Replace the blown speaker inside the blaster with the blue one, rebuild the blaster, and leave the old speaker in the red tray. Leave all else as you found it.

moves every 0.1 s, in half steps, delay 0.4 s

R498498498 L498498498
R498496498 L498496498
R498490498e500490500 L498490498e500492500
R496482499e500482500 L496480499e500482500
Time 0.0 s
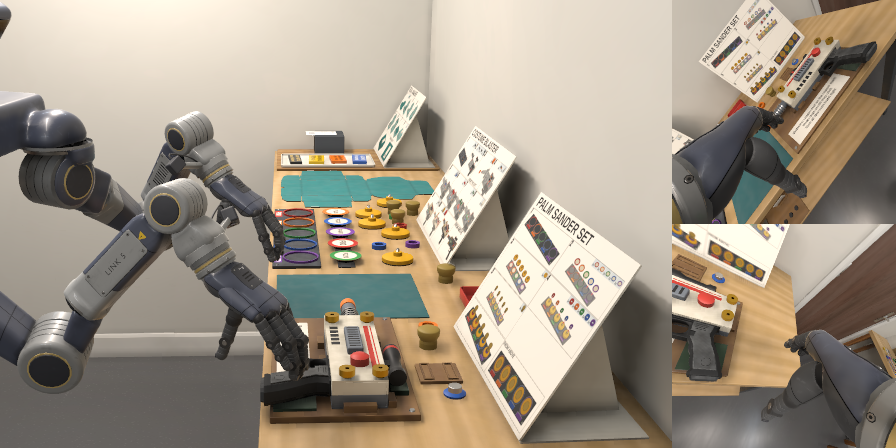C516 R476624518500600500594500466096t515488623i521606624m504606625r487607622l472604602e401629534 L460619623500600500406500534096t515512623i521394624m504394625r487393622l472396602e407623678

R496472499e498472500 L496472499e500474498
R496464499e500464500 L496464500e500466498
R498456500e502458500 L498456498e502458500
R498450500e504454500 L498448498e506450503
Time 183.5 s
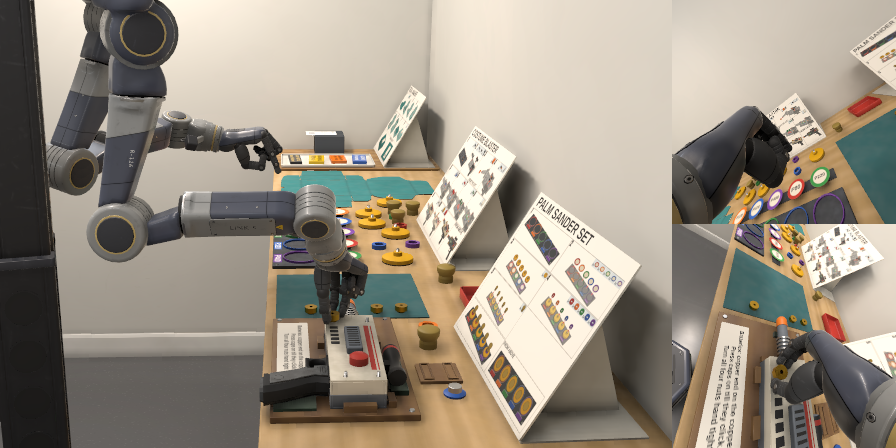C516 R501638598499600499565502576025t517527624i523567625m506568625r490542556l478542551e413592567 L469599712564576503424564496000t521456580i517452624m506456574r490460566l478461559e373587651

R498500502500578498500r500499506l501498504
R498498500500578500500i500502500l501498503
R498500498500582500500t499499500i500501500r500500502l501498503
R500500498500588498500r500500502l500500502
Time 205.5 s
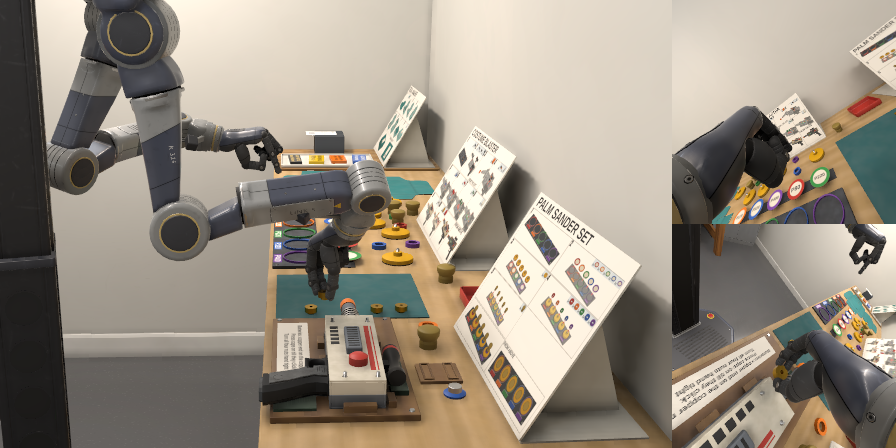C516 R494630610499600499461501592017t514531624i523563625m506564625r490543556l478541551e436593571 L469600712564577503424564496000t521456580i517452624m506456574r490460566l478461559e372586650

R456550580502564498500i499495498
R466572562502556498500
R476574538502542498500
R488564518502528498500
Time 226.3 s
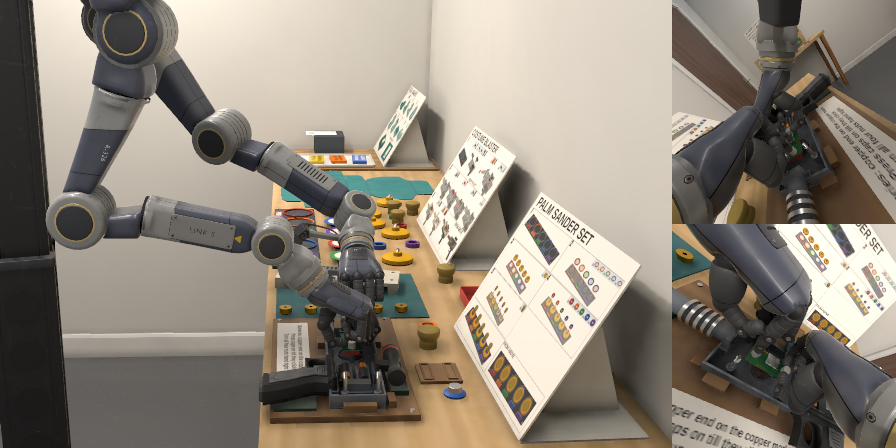C516 R509648580508600500600492504000t518536606i518559608m506543570r490540562l479539556e402589573 L509642594501592461496539592000t521456580i517453624m506456574r490460566l478461559e446573661

R502490498t501513492i503486491m500500497r500501497l500501498 Li499497501
Rm500500497l500501498 Li499498500
Rm500501498r499501498
Rl500501499
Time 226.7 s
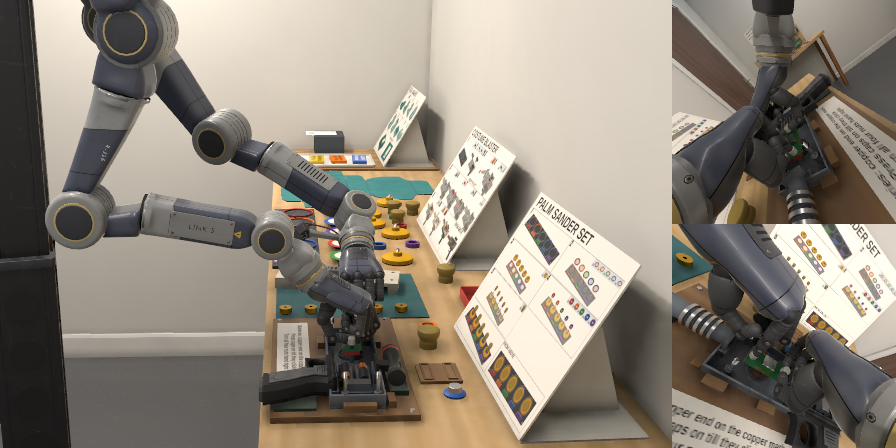C516 R508644580508600500600492504001t518535606i518558609m506544566r490540559l479540553e402589573 L509642595502592461496539592000t521456580i517451625m506456574r490460566l478461559e447573661

hold
Rm500501500r500502500 Li499497501
Li499499501
hold
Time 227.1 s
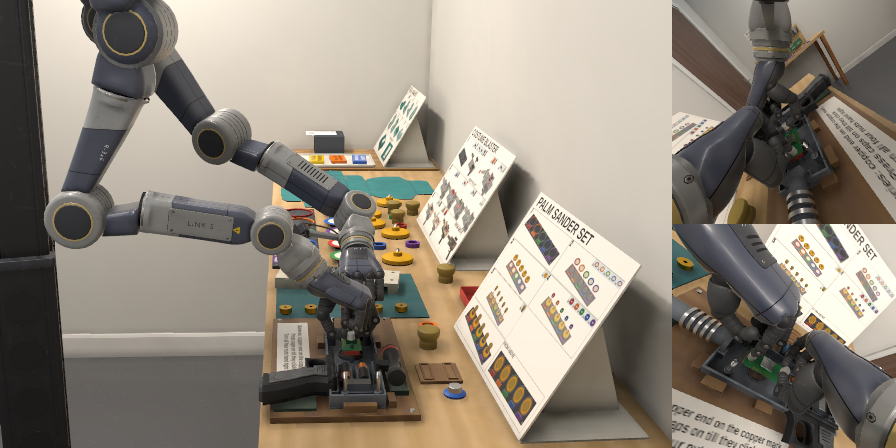C516 R509644580508600500600492504001t518535606i519558609m506544563r490541556l478541551e402589573 L509642594501592461496539592000t521456580i517451624m506456574r490460566l478461559e447573661

R504502500
R506502498
hold
R502502498
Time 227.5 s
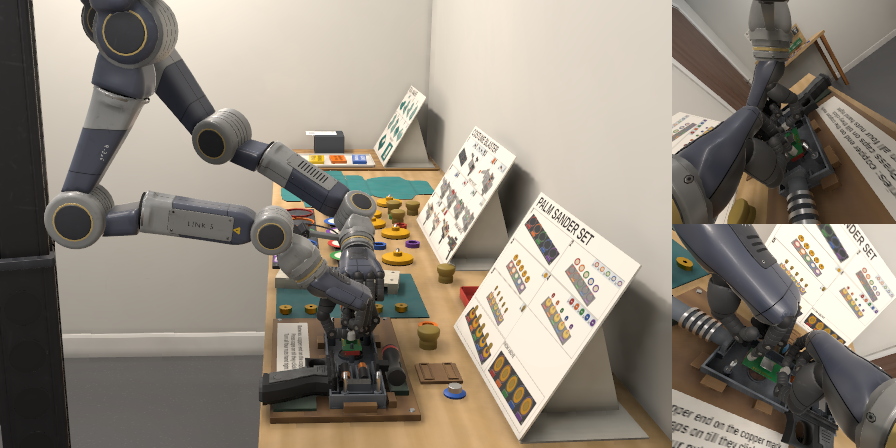C516 R509644580508600500600492504002t518535606i519558609m506545563r490543556l478542551e402589573 L509642594502592461496539592000t521456580i517451625m506456574r490460566l478461559e447573661

hold
Li499500500
R500494500t500509494i502488493r500500499 L494522502
R496478500t499507496i501491495 L494512502
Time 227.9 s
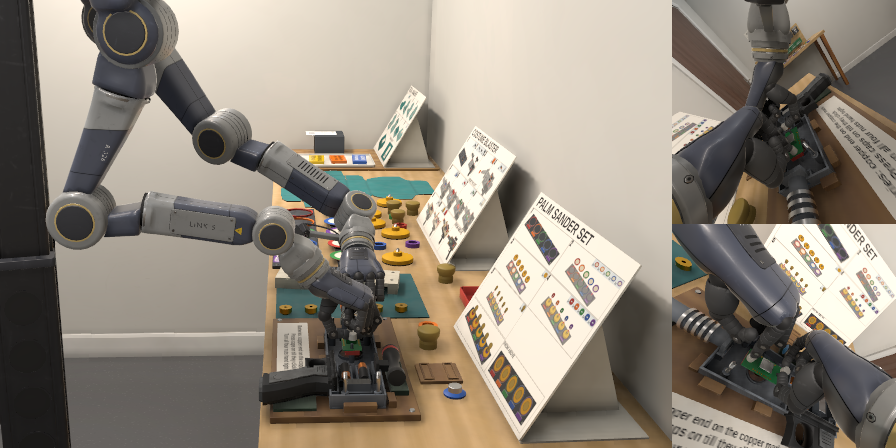C516 R509644580508600500600492504002t518535606i519558609m506545563r490543556l478542551e403589573 L509642594502592461496539592000t521456580i517451625m506456574r490460566l478461559e447573661

R480468506t499505497i500492496e476492510 L494504500i500501500
R450466520t500505497i499494496 L494494500
R422476532t501504498i501495497 L494484508
R406494540 L494472524
R408520538t501505497 L498474544
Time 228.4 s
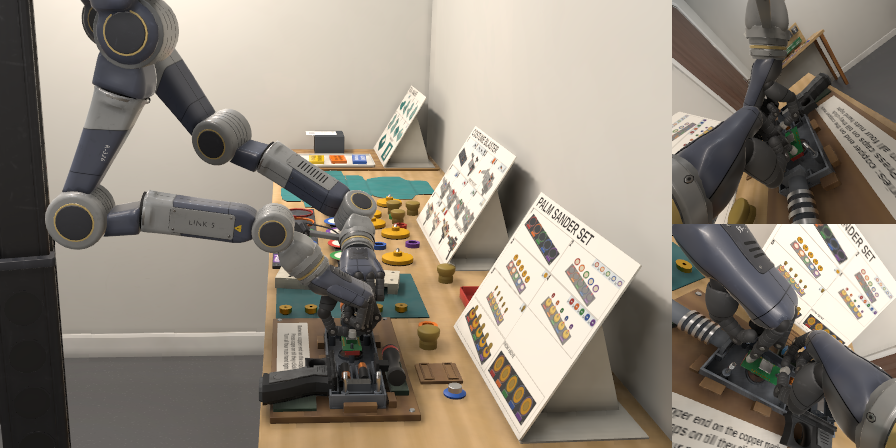C516 R509641580508600500600492504002t517534606i519558609m506545563r490543556l478542551e400588574 L509642595501592462496538592000t521456580i517451625m506456574r490460566l478461559e445574662

R426550532t501504498i501496498 L500490564
R452568522t501503498i500497498e476480508 L504506562
R476568510m500499501r500500501l500500501e498498504 L504516536
R490554502t500503499m500499502r500499502e508506504 L502516512
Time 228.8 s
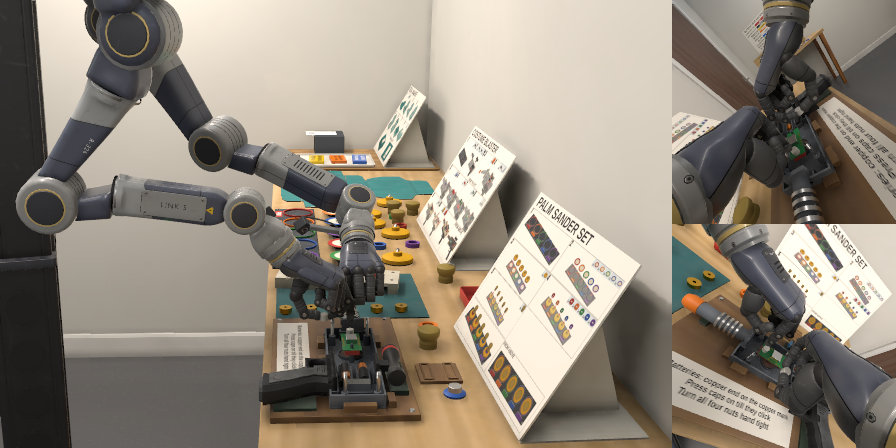C516 R490639588508600500600492504002t517534606i519558608m506545563r490543556l478542551e383578577 L509637599502593463496537593000t521456580i517452625m506456574r490460566l478461559e442578667

R496536498l501499502e510506504 L498510502
R496520498t500502499m500500502r500499502e508504502
Re504504500
Rt500501499i500498499
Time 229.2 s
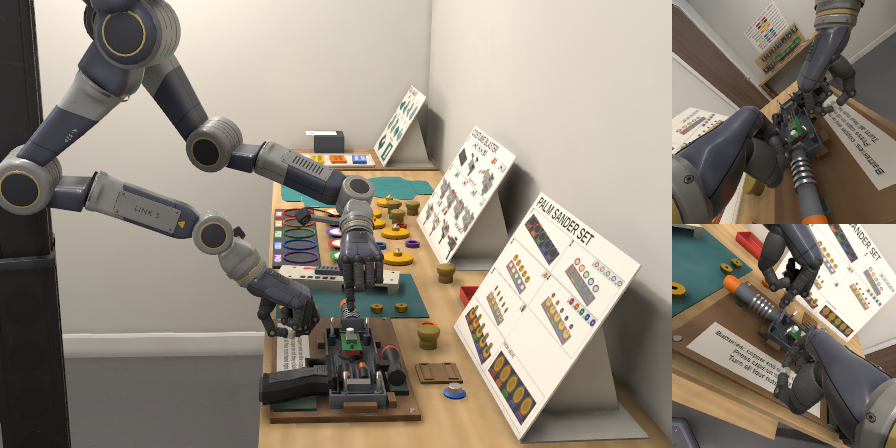C516 R483651591508600500600492504002t518534606i518558608m506545563r490543556l478542551e381576578 L510639608501593462496538593000t521456580i517452625m506456574r490460566l478461559e442578670

Rt500501500i500499500m500500499r500500499l499501499
R500500500t500499500i500501500
R500500500t500497501i500503500
Rt500495500i500504500
